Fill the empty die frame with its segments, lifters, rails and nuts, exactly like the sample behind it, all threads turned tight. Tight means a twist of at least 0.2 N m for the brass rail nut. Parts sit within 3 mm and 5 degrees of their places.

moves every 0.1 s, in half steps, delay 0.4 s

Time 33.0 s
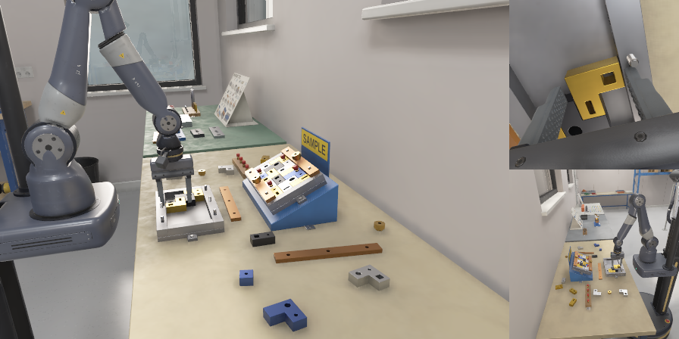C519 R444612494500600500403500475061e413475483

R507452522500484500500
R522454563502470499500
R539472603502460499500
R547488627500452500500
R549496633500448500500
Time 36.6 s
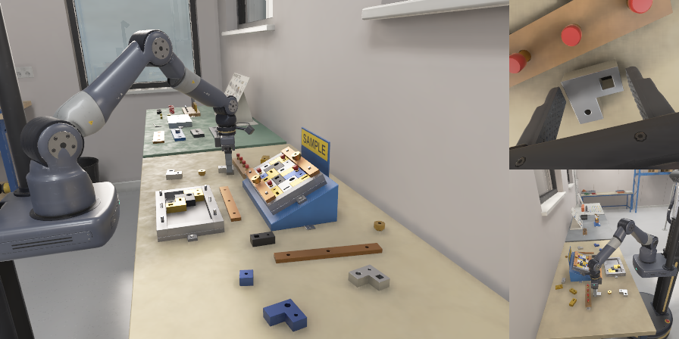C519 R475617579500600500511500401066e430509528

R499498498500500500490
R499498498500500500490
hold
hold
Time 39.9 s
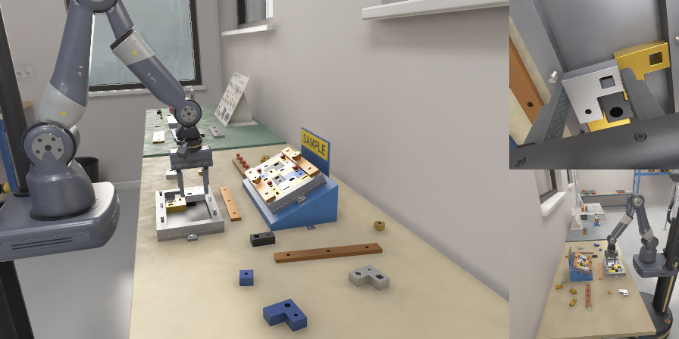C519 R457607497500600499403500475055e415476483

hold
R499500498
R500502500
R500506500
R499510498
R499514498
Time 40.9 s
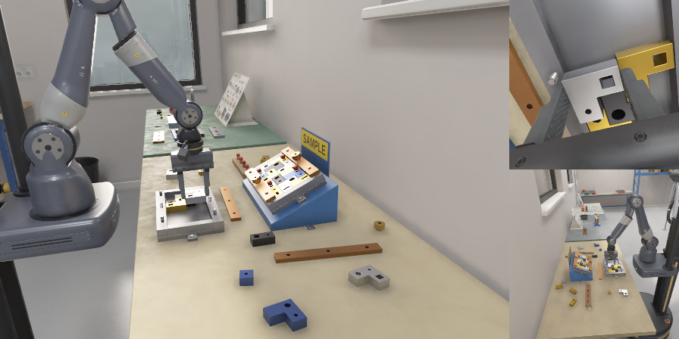C519 R457609497500600499403500475055e417477484

hold
R499500498501498502510
R499500498501498502505
R500500500502500499500
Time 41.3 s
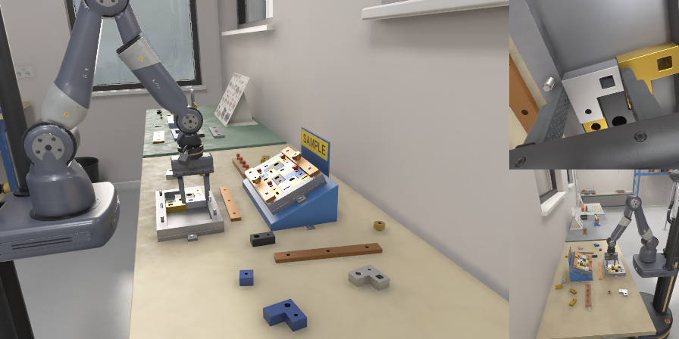C519 R457612497500600500403500475055e420479485

hold
hold
hold
R499476496500502500497
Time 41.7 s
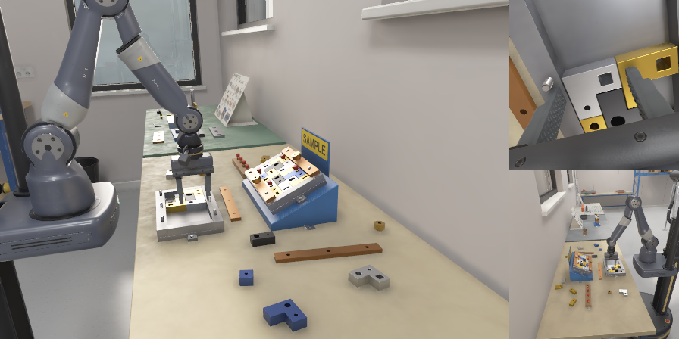C519 R457612497500600500403500474061e420479484

R505452486
R520450450500504500500
R536462411500508500500
R548476387500510500500
R550488380500510500500
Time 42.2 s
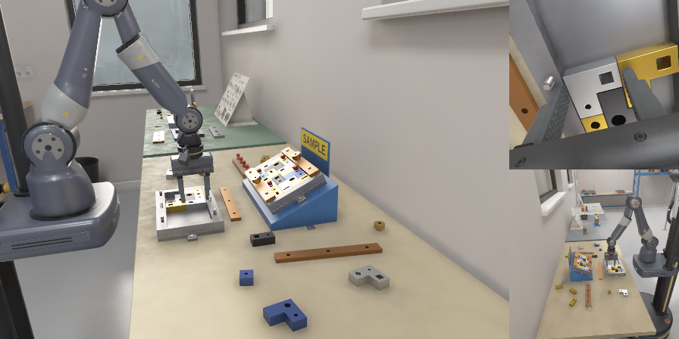C519 R457610497500600500403500475058e418478484

R551498377498510501500
R549502378497510500500
R551500377497510500500
R549500378497510500500
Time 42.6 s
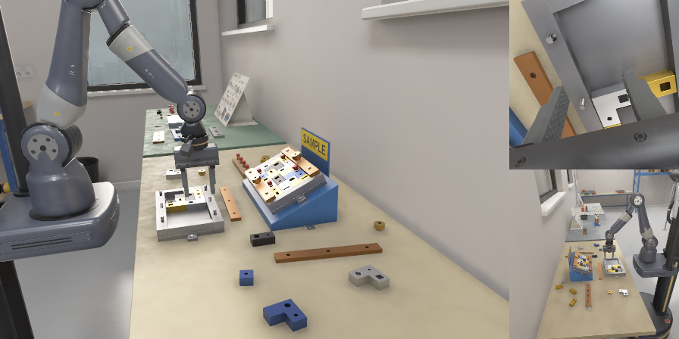C519 R464602481500600501402500480058e414475475

R551502377497510500500
R552502379500510500500
R550506383500510500500
R547512385497510500500
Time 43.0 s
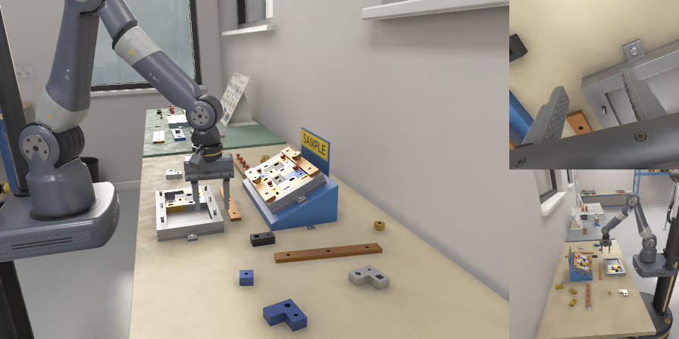C519 R475601455500600501401500488058e421478464

R540524403497510500500
R533532423499510498500
R520534453499510498500
R508532477500508500500
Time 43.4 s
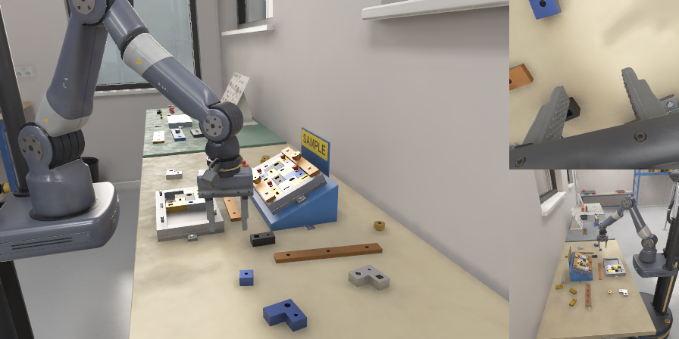C519 R487602429500600501400500495058e429486451

R502518493
hold
R498500501
hold
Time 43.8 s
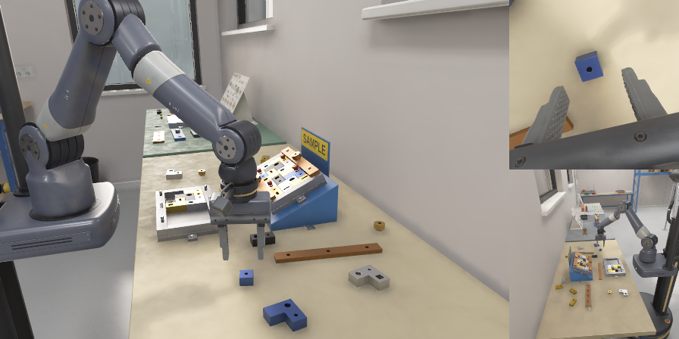C519 R494608412500600501400500503058e437495441

hold
hold
R498498504
hold
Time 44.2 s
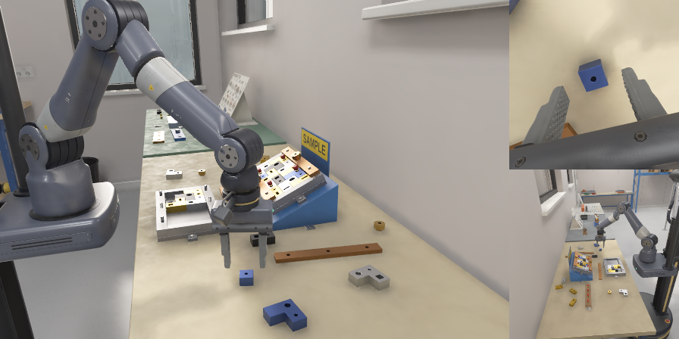C519 R494611411500600501400500505058e438496440

hold
hold
R500516500499496498486
R500534500499490498480
R500534500
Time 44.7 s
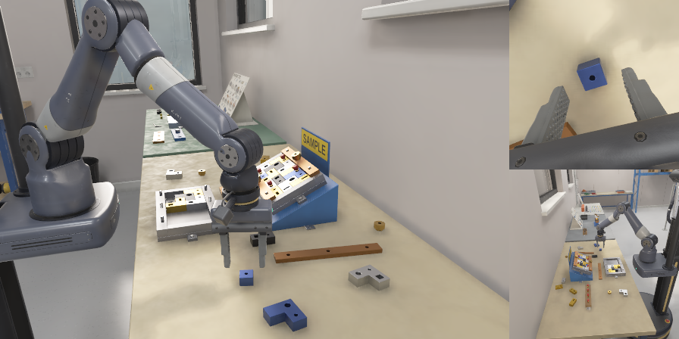C519 R494611412500600501400500505058e438496441

R500520500
R500508500
hold
hold
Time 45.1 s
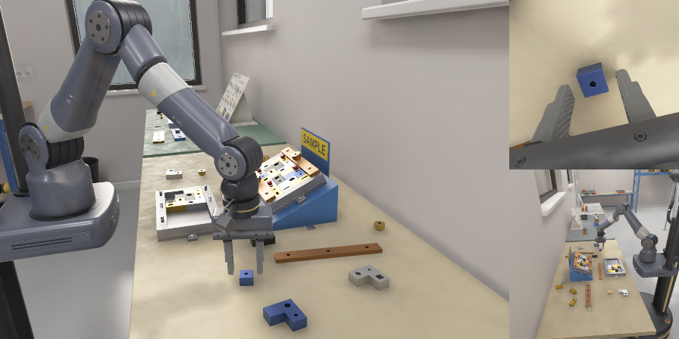C519 R494616412500600500400500500042e439498440

R498498501500500500463
hold
hold
hold
hold
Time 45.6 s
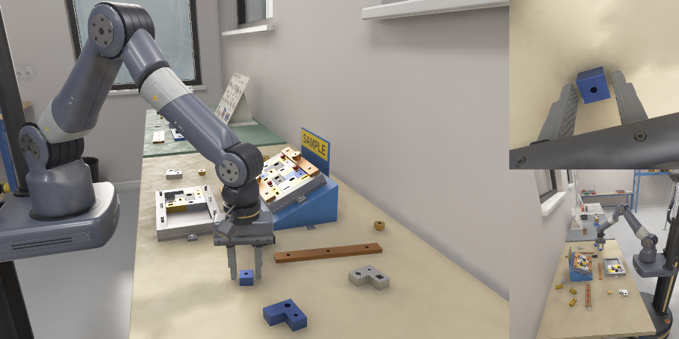C519 R495617412500600500400500500038e441500439

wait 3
R497474502500498500500
R492450509
R474434539500496500500
R455432571500494500500
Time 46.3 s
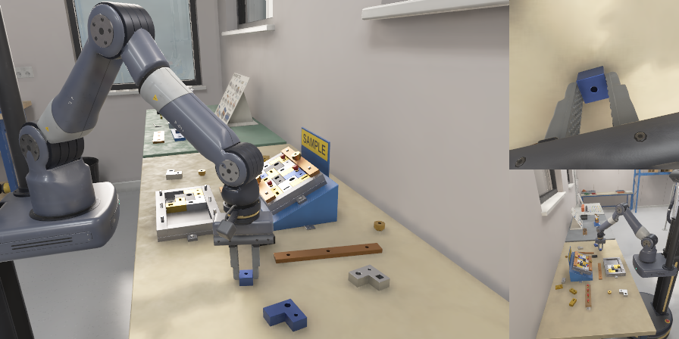C519 R495617412500600500400500500027e441499439

R441448591500492500500
R432468603501492502500
R430484607501492502500
R431490609500492500500
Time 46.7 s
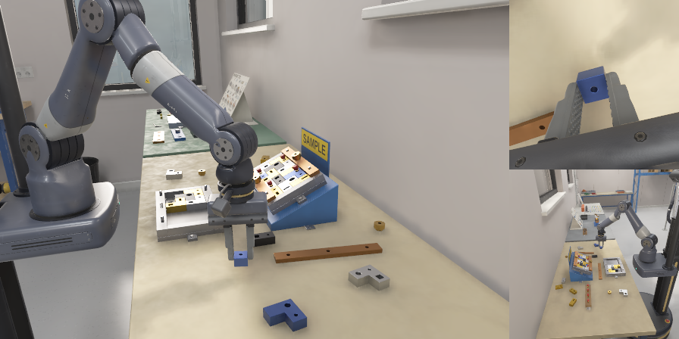C519 R491607418501600500400501498027e436493443

R430496610500492500500
R428498611501492502500
R430500610501492502500
R430500610503492500500
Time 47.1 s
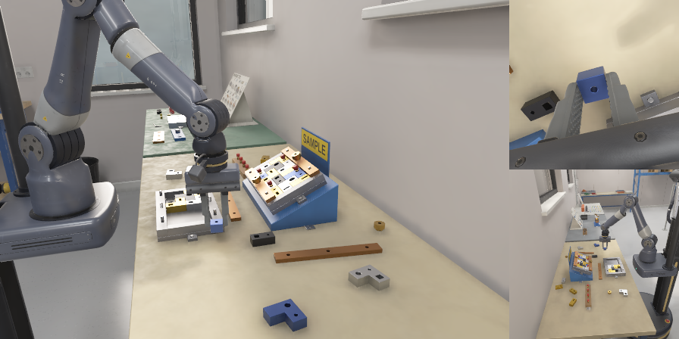C519 R477601440500600500400500492027e423481456

R430500610503492500500
R431498609501492502500
R431500609501492502500
R432502606503492500500
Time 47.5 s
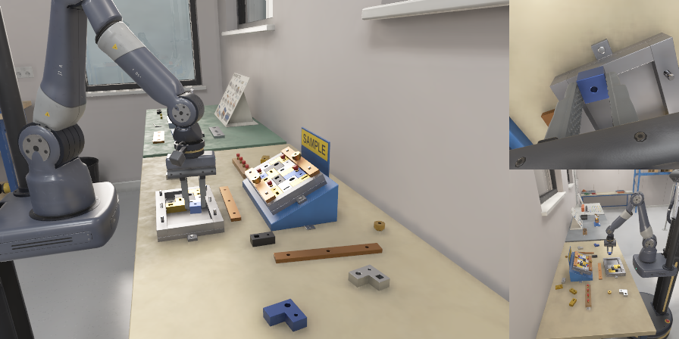C519 R461600463500600499401500485027e412474467

R441512591503492500500
R455522571501494502500
R476530541501496502500
R491532514
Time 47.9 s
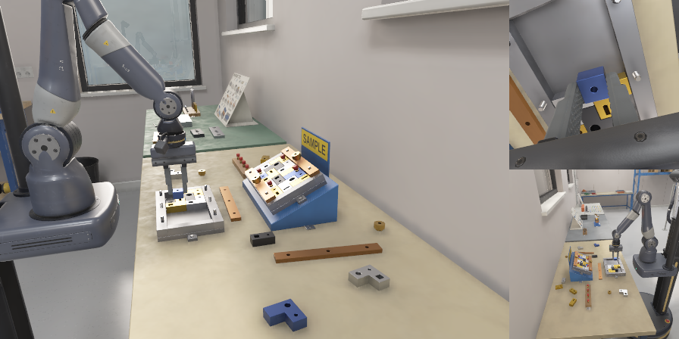C519 R446600487500600499402500479027e402471475

R500520503503498500500
hold
hold
hold
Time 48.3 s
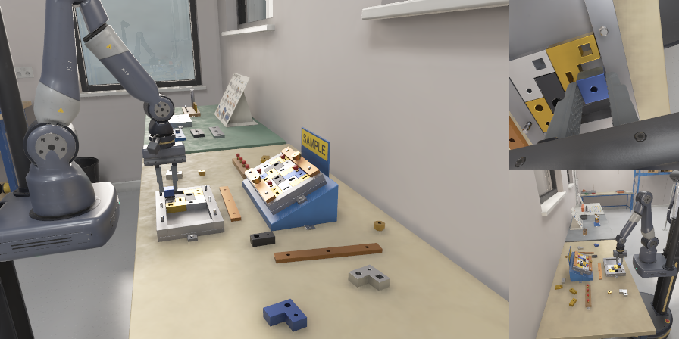C519 R438606499500600499403500475027e402472482

hold
R500500497
R502500496
hold
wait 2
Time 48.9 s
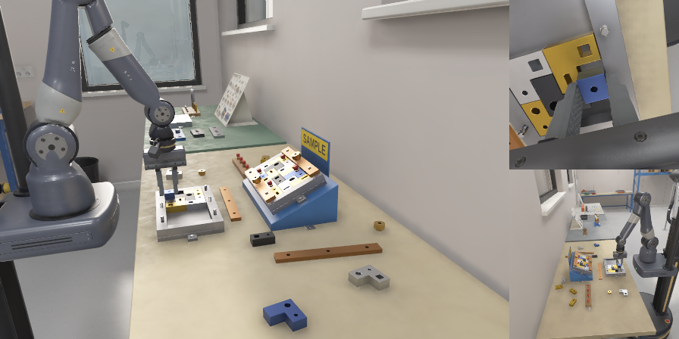C519 R438607499500600500403500475027e405473483

R500502500
R500506500
R499508498
R499510498
R500514497
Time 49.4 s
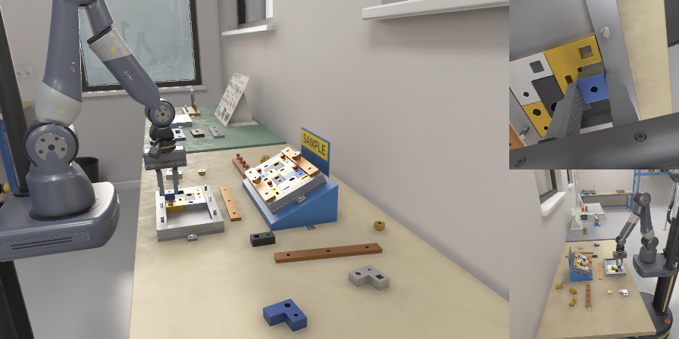C519 R438607499500600500403500475027e405473483

R501518494
R499514496
R500508497
hold
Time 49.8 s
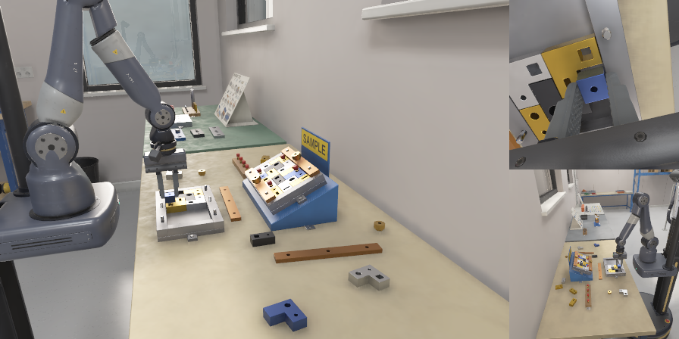C519 R438610499500600500403500475027e407473484

hold
R500504497499500498510
R500504497499500498505
R495504496
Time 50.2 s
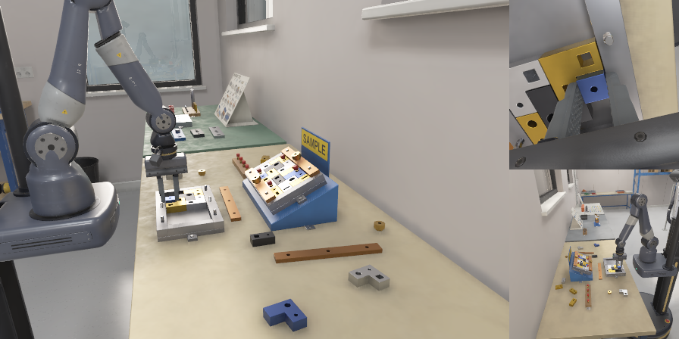C519 R439612499500600500403500475027e411475485

hold
hold
hold
R498476497500494500526
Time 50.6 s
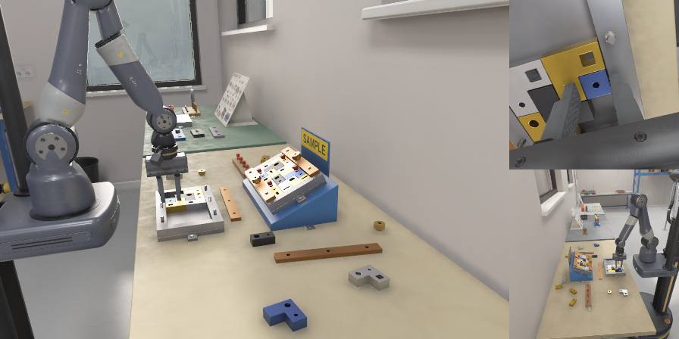C519 R439612499500600500403500475032e411475485

R506450491500486500500
R539442466500470500500
R576450441500454500500
R597468425500446500500
R605486419498442501500
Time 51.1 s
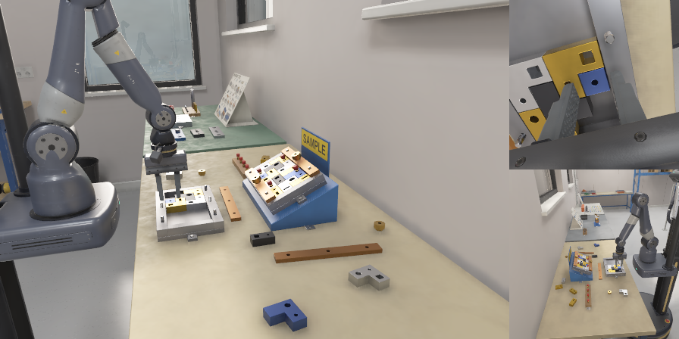C519 R439609498500600500404500472040e408474484

R608496417497438500500
R608500414499434498500
R607500415499434498500
R608502417499434498500
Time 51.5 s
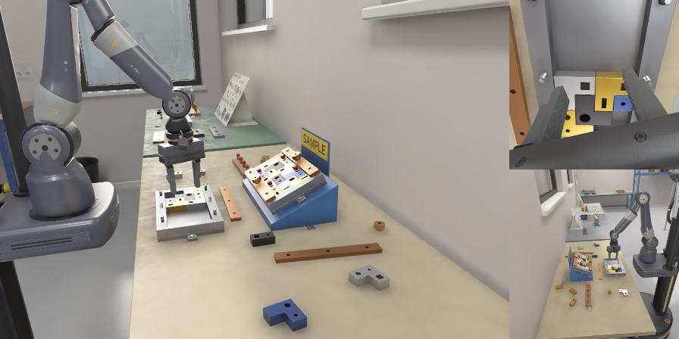C519 R455600486500600501419500441058e405472477

R606508418497434500500
R602516419497436500500
R585528434499440498500
R566540448499444498500
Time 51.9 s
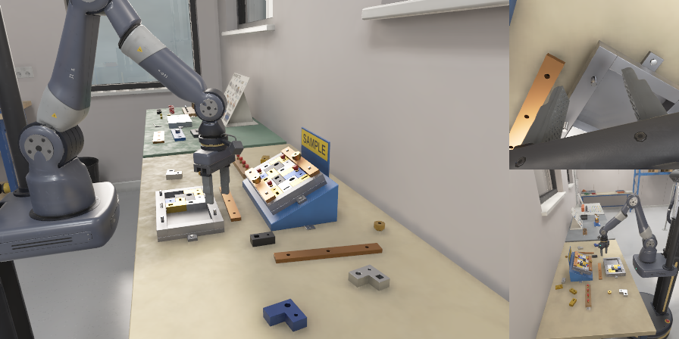C519 R479599468500600501456500410058e420478470

R540542470499452498500
R518536487499462498500
R505522496499478498500
hold
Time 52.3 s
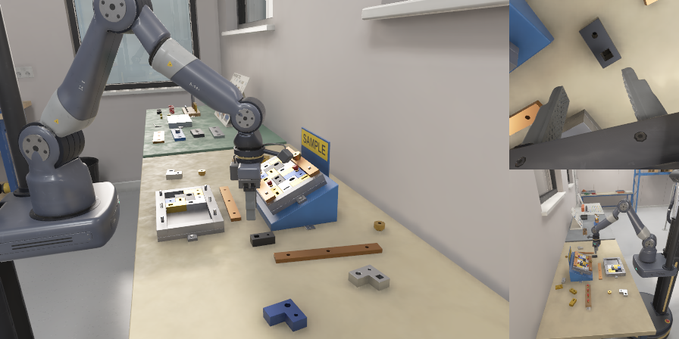C519 R499604453499600500502500400058e435488463

hold
hold
hold
hold
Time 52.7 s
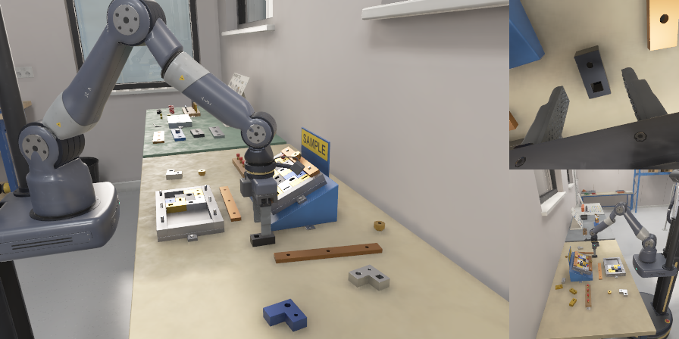C519 R503610450499600500525500403058e442494460

R497498500
hold
R497498500
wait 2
R500518500500500500486
R501536502500502500480
R501534502
R500520500
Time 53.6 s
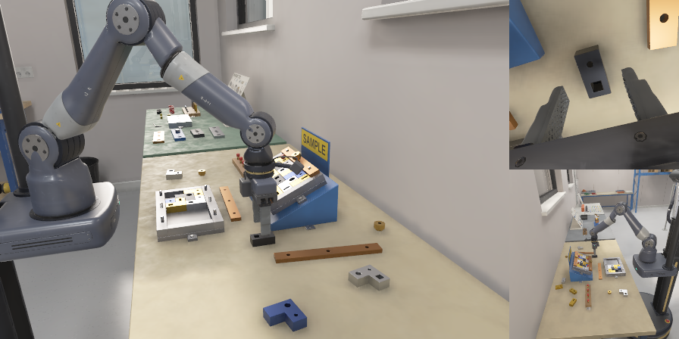C519 R503610450500600500525500403058e442494460

hold
hold
hold
R499500498502500499462
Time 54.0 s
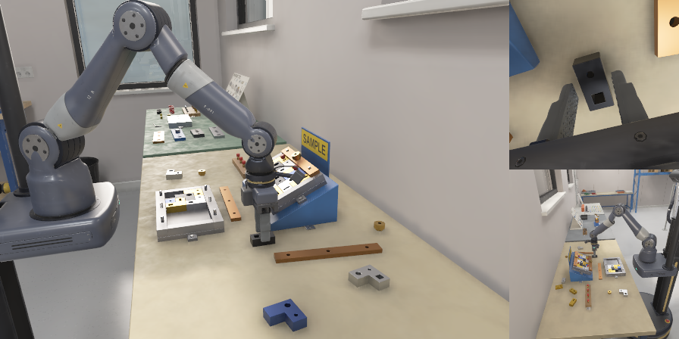C519 R504616450500600500524500403038e445497460

hold
R497498500
hold
hold
hold
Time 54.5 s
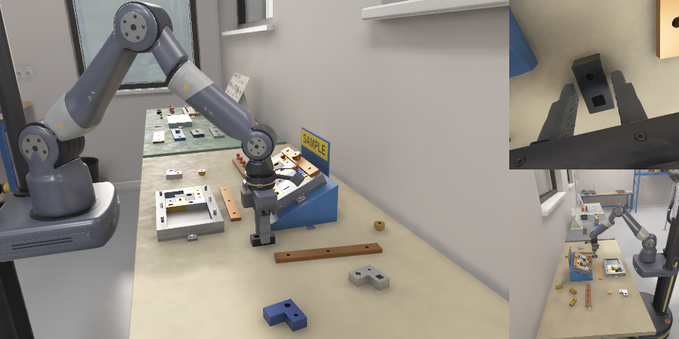C519 R503617450500600500524500403033e446498460

R497472502500510500500
R489446506500524500500
R460430523500544500500
R428430544500560500500
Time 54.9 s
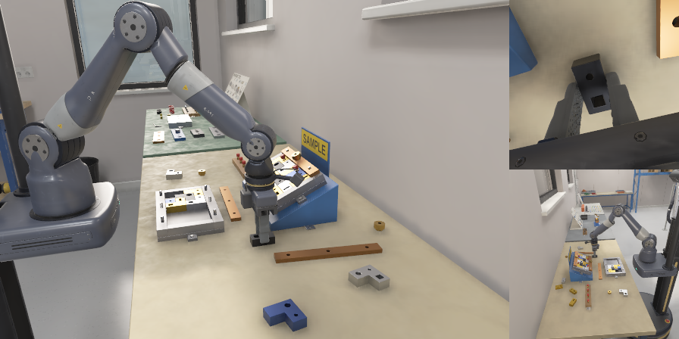C519 R503617450500600500524500403028e446498460

R407448559500570500500
R393470567501576502500
R389486568501578502500
R385494571501580502500
